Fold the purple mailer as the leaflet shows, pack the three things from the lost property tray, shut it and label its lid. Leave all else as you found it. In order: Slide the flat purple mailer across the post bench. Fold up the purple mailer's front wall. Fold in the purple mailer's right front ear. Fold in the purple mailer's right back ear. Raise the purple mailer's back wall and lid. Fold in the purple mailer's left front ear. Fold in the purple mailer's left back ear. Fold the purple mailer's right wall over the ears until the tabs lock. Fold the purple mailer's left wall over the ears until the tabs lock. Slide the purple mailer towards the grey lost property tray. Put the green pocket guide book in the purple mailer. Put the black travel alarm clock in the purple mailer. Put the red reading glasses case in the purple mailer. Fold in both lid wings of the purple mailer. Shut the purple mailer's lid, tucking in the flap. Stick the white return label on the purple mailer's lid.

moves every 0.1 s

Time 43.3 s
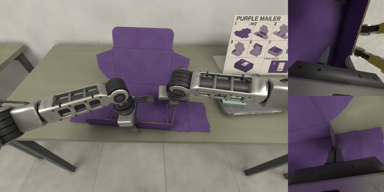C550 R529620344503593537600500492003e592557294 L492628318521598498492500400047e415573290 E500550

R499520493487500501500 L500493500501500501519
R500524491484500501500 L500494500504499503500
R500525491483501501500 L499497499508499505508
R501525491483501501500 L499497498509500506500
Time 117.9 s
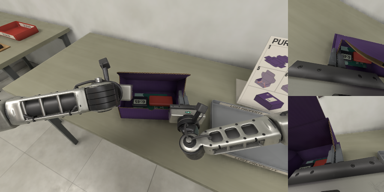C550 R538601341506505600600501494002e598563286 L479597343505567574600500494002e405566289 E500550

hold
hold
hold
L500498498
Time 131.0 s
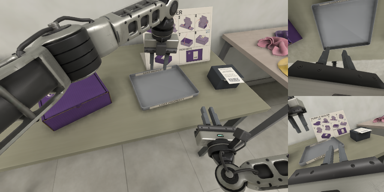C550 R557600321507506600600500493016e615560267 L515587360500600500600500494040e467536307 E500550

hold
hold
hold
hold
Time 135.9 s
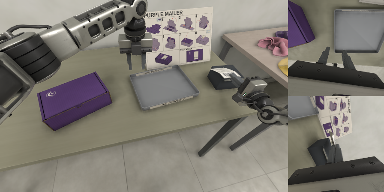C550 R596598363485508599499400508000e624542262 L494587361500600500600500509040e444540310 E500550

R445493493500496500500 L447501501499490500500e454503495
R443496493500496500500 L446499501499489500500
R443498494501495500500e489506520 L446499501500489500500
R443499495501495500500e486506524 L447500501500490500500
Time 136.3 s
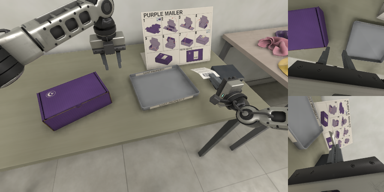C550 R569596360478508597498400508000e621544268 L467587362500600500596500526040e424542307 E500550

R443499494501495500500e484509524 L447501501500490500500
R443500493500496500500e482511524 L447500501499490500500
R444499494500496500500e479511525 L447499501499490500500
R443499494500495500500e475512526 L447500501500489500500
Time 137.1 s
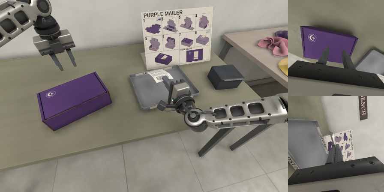C550 R519595355466507594498400507000e600553290 L422587363500600500584500554040e401541296 E500550

R444499493501496500500e464512520 L490500500
R444500494500495500500e461512518
R444500494500495500500e460511515 L501500500
R443498493500496500500e458510513
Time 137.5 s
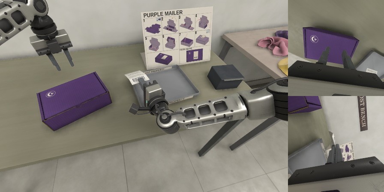C550 R494595352460506591498400506000e583559298 L422587363500600500584500554040e400541295 E500550

R443499493500496500500e456510510
R444500493500495500500e456509507
R444499493500495500500e455507505 L500500500
R444499493500496500500e454506502
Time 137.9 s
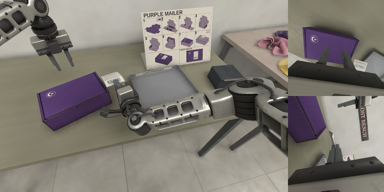C550 R469594350454506588497400505000e564563301 L422587363500600500584500554040e400541295 E500550

R443499493500496500500e453506498
R444499493500495500500e453505495
R444500493500495500500e453504492
R444502493500496500500e451503488
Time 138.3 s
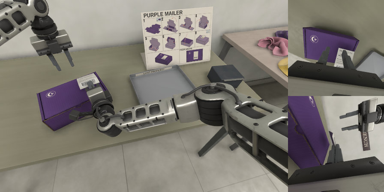C550 R444594347448506585497400505000e543565299 L422587363500600500584500554040e400541295 E500550

R448504493500496500500e454503485
R469503496e472501489
R491502499
hold
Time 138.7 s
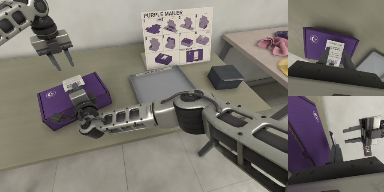C550 R433595346446505584497400505000e530566295 L422587363500600500584500554040e400541295 E500550

hold
R500500500
hold
R500504500
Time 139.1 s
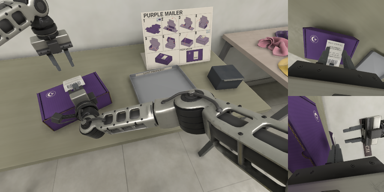C550 R433595346446506584497400505000e530566295 L422587363500600500584500554040e400541295 E500550

R500510500
R501514499 L500507500
R501513499498499499500 L501518499
R501511498497499498500 L502527498
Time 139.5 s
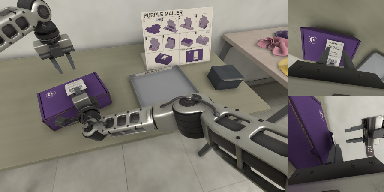C550 R433601345445507583496400506000e529568294 L422592363500600500584500554040e400542295 E500550

R503510497 L501529498
R503510497 L501528498
R502510498499501499500 L501528497
R501508498497501498500 L502527498
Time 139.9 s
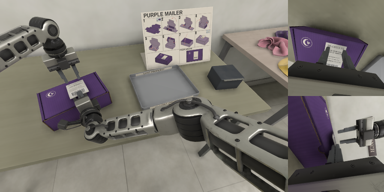C550 R434605344446510584494401508000e530570293 L423605362500600500584500554040e400548293 E500550

R501505498494500496500 L502524498
R501502500494500496514 L501517498
hold
L500504500
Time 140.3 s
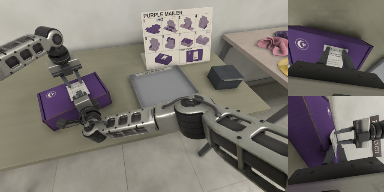C550 R435606344447517583491401514014e530569294 L423609362500600500584500554040e401551293 E500550

hold
R504499495500498500500
R512496487500494500500
R519495486500491500500e533492516
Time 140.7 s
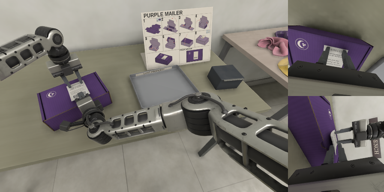C550 R438605340442517580490401514014e535569296 L423609362500600500584500554040e401551293 E500550

R521495494500489500500e534487517
R520496499500488500500
R521497500500488500500
R525496505500489500515 L501499499
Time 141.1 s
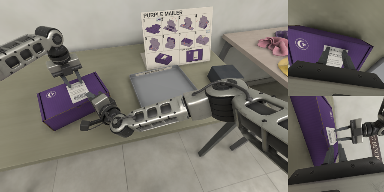C550 R446603339430517570488402512014e550564301 L423609362500600500584500554040e401551293 E500550

R532493513500489500500 L502492496
R538490518500489500517 L507488489
R540489519500489501500e546485500 L515491478
R537490518500490501515 L515501477
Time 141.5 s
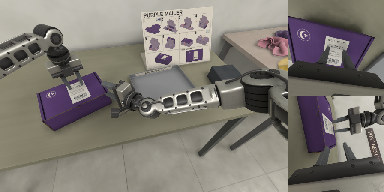C550 R464599347419517556486401510058e569558303 L427606355500600500584500554040e397551290 E500550

R532492517500491500500 L508510487
R529494515500492500500 L503513495
R520497510500495500500 L503503497
R508500503 L504490494e495493498
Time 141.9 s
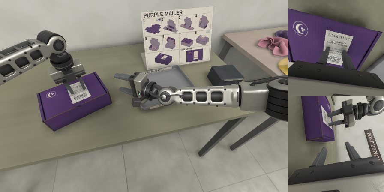C550 R474597351414517548485401509060e582559298 L429609352500600500584500554040e396552288 E500550

R500500500500499500500 L509488485
L515495476
L514506479
L507513490
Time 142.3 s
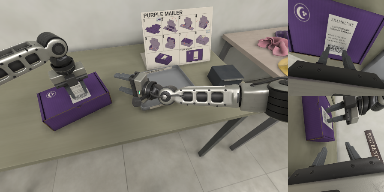C550 R474597352414517548485401509060e582560298 L434608344500600500584500554040e392551286 E500550

L502495497
L499468499500500500507
R500499499 L488459490
L475468477500500500506
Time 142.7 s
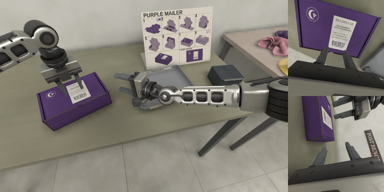C550 R474597351414517548485401509060e582560298 L431597340500600500584500554053e390548284 E500550

L466475470
L465476469499500500507
L466475469499500500500
L467476470
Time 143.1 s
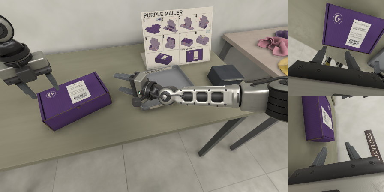C550 R474597351414517548485401509060e582560298 L416586327500600500584500554060e378541269 E500550

L477484479
hold
L500500500
hold
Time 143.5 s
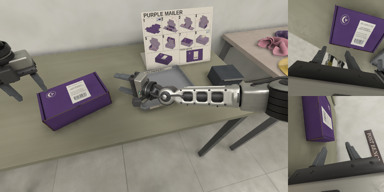C550 R474597351414517548485401509060e582560297 L412583323500600500584500554060e375538262 E500550

hold
hold
hold
hold
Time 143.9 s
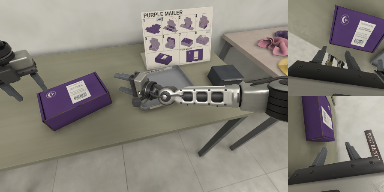C550 R474597351414517548485401509060e582560298 L412583324500600500584500554060e375539263 E500550

hold
hold
hold
hold
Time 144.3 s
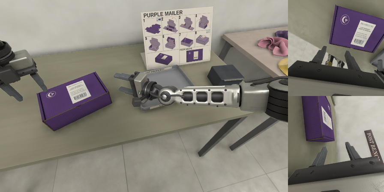C550 R474597351414517548485401509060e582560298 L412583324500600500584500555060e375539263 E500550

done
